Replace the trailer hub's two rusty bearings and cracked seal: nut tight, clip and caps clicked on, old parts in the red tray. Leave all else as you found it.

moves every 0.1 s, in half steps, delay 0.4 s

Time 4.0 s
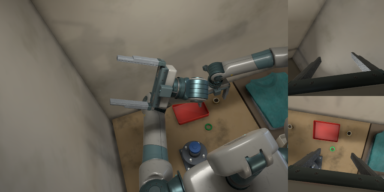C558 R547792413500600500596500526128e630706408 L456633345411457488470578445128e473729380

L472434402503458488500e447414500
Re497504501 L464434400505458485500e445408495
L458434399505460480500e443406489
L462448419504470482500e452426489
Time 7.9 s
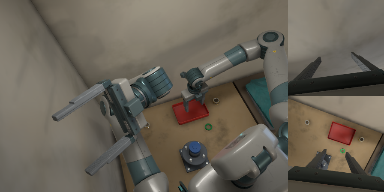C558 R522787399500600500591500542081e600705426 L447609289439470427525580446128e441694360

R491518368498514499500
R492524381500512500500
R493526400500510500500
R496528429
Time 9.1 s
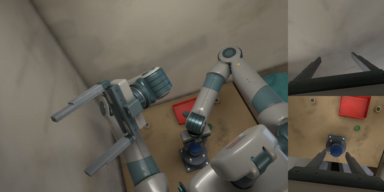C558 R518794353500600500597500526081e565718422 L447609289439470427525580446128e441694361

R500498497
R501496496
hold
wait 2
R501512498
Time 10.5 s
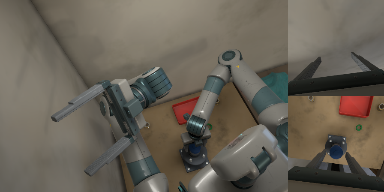C558 R518802352500600500597500526081e566723421 L447609289439470427525580446128e441694361

hold
R501498498501500498460
R501498498501500498460
R501498498500500500460
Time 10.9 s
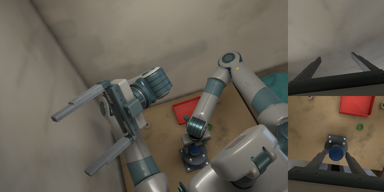C558 R519804352500600500597500526081e566725421 L447609289439470427525580446128e441694361

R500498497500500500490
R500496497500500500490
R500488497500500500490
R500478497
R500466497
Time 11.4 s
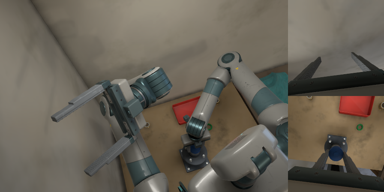C558 R519804352500600500597500526057e566725421 L447609289439470427525580446128e441694361

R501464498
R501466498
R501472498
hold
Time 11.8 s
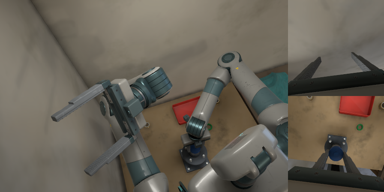C558 R519802352500600500597500526057e565723421 L447609289439470427525580446128e441694361

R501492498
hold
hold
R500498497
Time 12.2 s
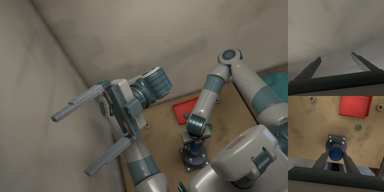C558 R519797352500600500597500526058e565720422 L447609289439470427525580446128e441694361

R501496498
R508486506
R521478518
R543490542
R566512565e620486523
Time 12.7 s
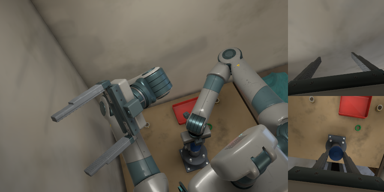C558 R519797352500600500597500526057e565720422 L447609289439470427525580446128e441694361

R583538580
R588554586
R588564586
R586570585
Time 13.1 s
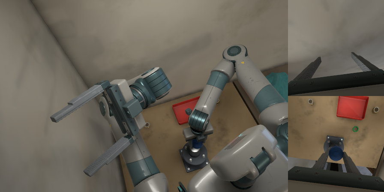C558 R524795359500600500597500526057e576717424 L446609289439470427525580446128e441694360

R583572582e640510480
R580576580
R577578580
R577580580
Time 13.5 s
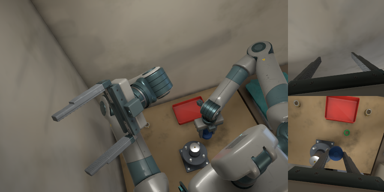C558 R539806374500600499597500526057e604720425 L447609289439470427525580446128e441694361

R577582578
R576584575
R568584569
R560580560e537514480
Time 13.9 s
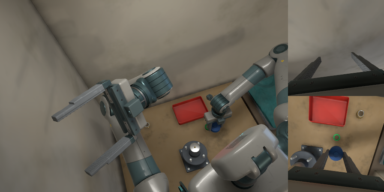C558 R553820388500600499597500526057e626722420 L447609289439470427525580446128e441694360

R543570542
R528556529
R513544512
R505534504
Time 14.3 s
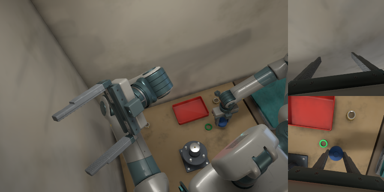C558 R566835401500600499597500526057e637724414 L447609289439470427525580446128e441694360

R498520499
hold
R500504497
hold
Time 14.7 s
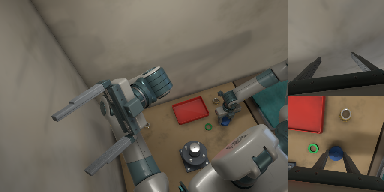C558 R569844405500600500597500526057e638727413 L447609289439470427525580446128e441694360

hold
R500504497501500498515
hold
hold
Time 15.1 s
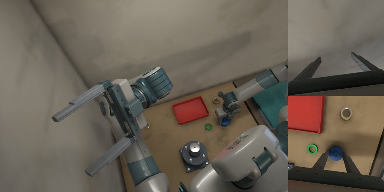C558 R569845405499600500597501526057e638728413 L447609289439470427525580446128e441695360

R500498497
R500482497
R500460497
R493432492
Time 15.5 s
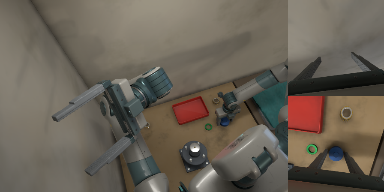C558 R569846405500600500597500526072e638728413 L447609289439470427525580446128e441695360

R485404484
R468388466e496452512
R454388448e474456521
R438396433
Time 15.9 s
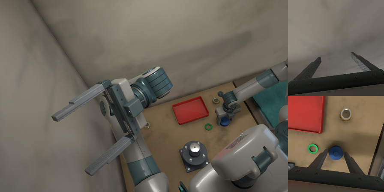C558 R569840405500600500597500526072e639726413 L447609289439470427525580446128e441694360

R426408422
R421418416
R417428410
R414434408e368494536
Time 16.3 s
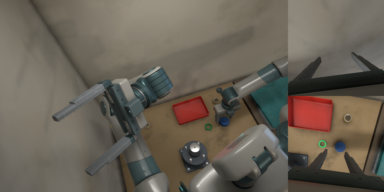C558 R562822398500600501597500526072e637718416 L447609289439470427525580446128e441695360

R411440406e356496532
R409446404e342494524
R409452402
R409458402
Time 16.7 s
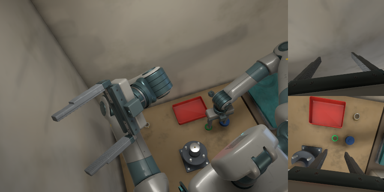C558 R548808383500600501597500526072e619717422 L447609289439470427525580446128e441694360

R410466403
R419480412
R434496425
R454520448e423526480
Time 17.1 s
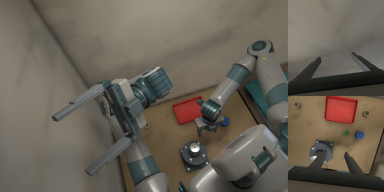C558 R532800367500600501597499526072e590717426 L447609289439470427525580446128e441694361

R476546472
R491560488
R500556497
R501538498
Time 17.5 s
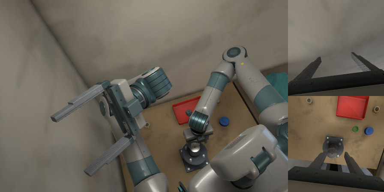C558 R520798354501600501597499526072e567720422 L447609289439470427525580446128e441694361

R501520498
hold
hold
hold
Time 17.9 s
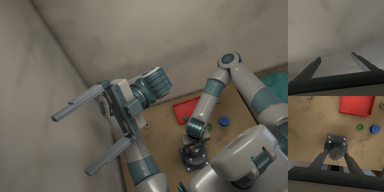C558 R519808353500600500597500526072e566727420 L447609289439470427525580446128e441694361

R501498498
R501498498500500500460
R501498498500500500460
R501498498500500500460
hold
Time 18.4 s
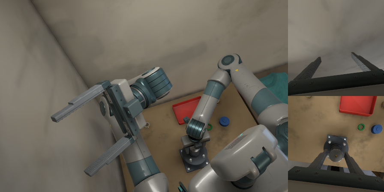C558 R519809353500600500597500526072e566728420 L447609289439470427525580446128e441694361

hold
R501498498500500500460
R501498498500500500490
R501498498500500500490
R500492497500500500490
R500482497
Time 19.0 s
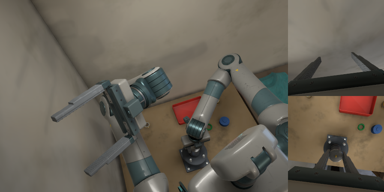C558 R519809353500600500597500526051e567728420 L447609289439470427525580446128e441694361

R500468497
R500450497
R501438498
R502440497
R501446498
R501456498
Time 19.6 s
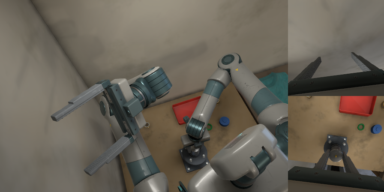C558 R518805353500600500597500526052e566725421 L447609289439470427525580446128e441694361

R501472498
R500484497
hold
hold
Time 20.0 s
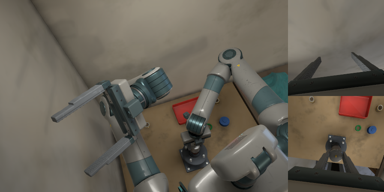C558 R519796353500600500597500526051e565719422 L447609289439470427525580446128e441694361

hold
R501498498
R498492503
R488484509
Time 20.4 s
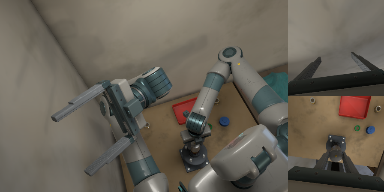C558 R518794353500600500597500526051e565717422 L447609289439470427525580446128e441694361

R471488526e505476504
R448504546
R432528564
R423550572
R422564574
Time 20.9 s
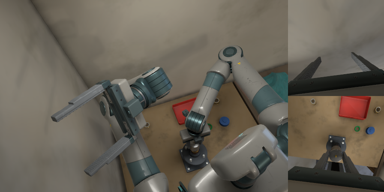C558 R517793354500600500597500526051e565715422 L447609289439470427525580446128e441694361

R422572574
R424578571
R427582568
R429586564
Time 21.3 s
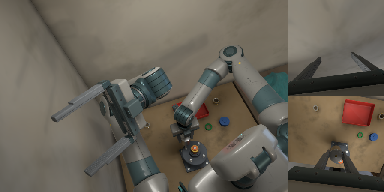C558 R504800366501600499597499526051e565717422 L447609289439470427525580446128e441694361

R435592564
R441594556
R451592546
R463582532
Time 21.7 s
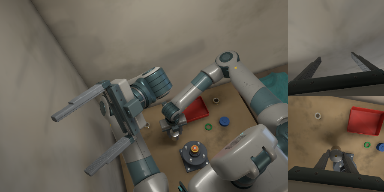C558 R491814379501600499597499526051e561725420 L447609289439470427525580446128e441694361

R478568519
R491552508
R499540502
R501526498
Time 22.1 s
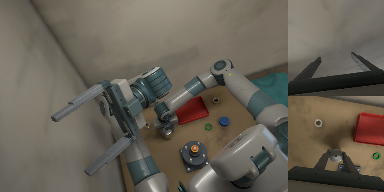C558 R482830388501600499597499526051e556734415 L447609289439470427525580446128e441694361

hold
hold
hold
R501502498502500501515
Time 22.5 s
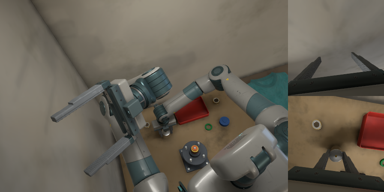C558 R480838389500600500597500526051e555739413 L447609289439470427525580446128e441694361

hold
hold
R501498498
R501486498
R501464498
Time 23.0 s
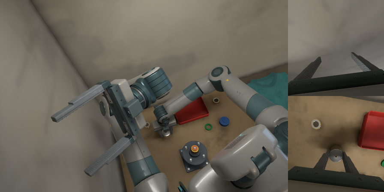C558 R480839389500600500596500526067e555740413 L447609289439470427525580446128e441694361

R501442498
R502430497
R514424485e508452519
R534420468e519450522
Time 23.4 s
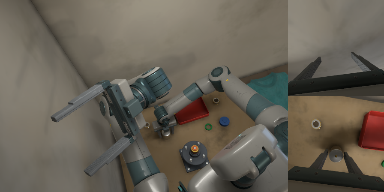C558 R480838389500600501596500526066e555738413 L447609289439470427525580446128e441694361

R555420446
R572422431498500499500
R580426423
R586430419
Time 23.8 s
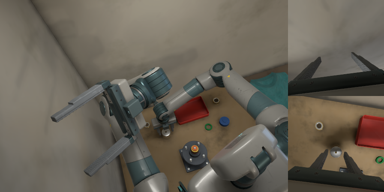C558 R481827388500600501597500526066e557730417 L447609289439470427525580446128e441694361

R588436416
R590440413
R589448414
R587456418
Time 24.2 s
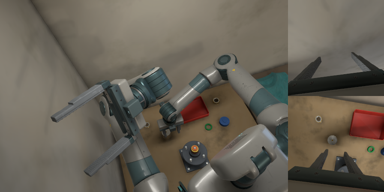C558 R493813376499600501597500526066e564724420 L447609289439470427525580446128e441694360

R575474426e500500500
R560494443e498512496
R540514460e498520496
R521528478
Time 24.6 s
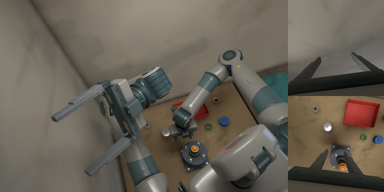C558 R508803362499600501597501526066e567721422 L447609289439470427525580446128e441694360

R507526490
R502518497
hold
hold
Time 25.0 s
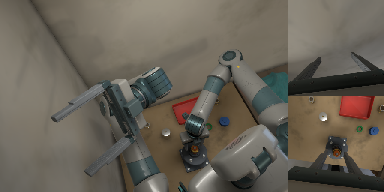C558 R518803353500600500597500526066e566724421 L447609289439470427525580446128e441694360

hold
hold
R501498498500500500460
R501498498500500500460
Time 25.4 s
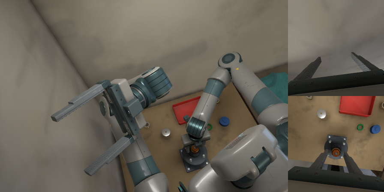C558 R519806353500600500597500526066e566726421 L447609289439470427525580446128e441694361

R501498498500500500460
R501498498500500500473
hold
hold
R501492498
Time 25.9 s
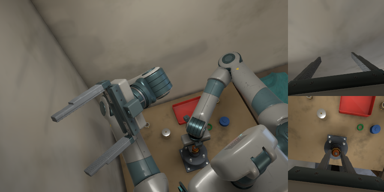C558 R519806353500600500597500526027e567726421 L447609289439470427525580446128e441694361

R501480498
R501468498
R501456498
R502470497
R500482497
hold
R500498497
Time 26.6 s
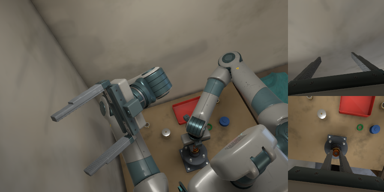C558 R519802353500600500597500526027e566723421 L447609289439470427525580446128e441694361

hold
hold
hold
R496492512
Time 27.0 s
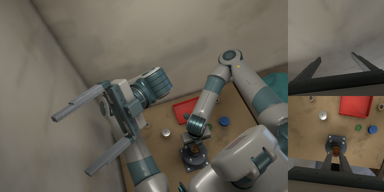C558 R519799353500600500597500526027e566722421 L447609289439470427525580446128e441694361

R487492530
R476508559
R467532580
R462558594502500501500e544508508
R461574598e538520503
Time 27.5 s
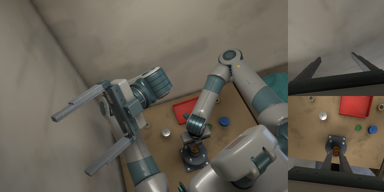C558 R518799355500600500597500526027e567721422 L447609289439470427525580446128e441694361

R462586594
R464594588
R468602579
R473608570
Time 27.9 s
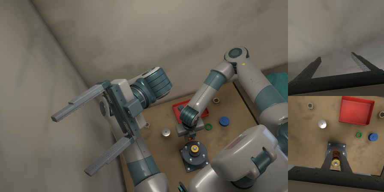C558 R511807370500600499597500526027e574721423 L447609289439470427525580446128e441694361

R479610554
R484604538
R490588520
R494568508
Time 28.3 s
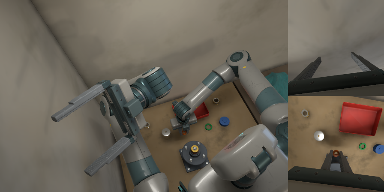C558 R506825384500600499597500526027e576730422 L447609289439470427525580446128e441694361

R497550500
R498536499
R501522498
hold
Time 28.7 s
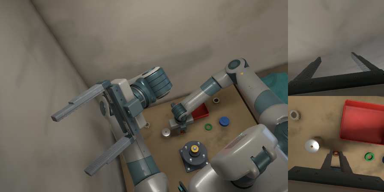C558 R503841390500600500596500526027e575739419 L447609289439470427525580446128e441694361

hold
R501500498500500500526
hold
hold
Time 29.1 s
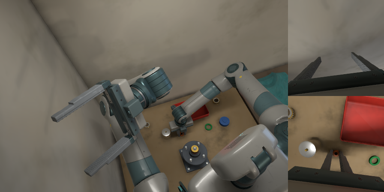C558 R503846390500600500597500526027e575742418 L447609289439470427525580446128e441694361

R500498497
R500494497
R500478497
R501456496
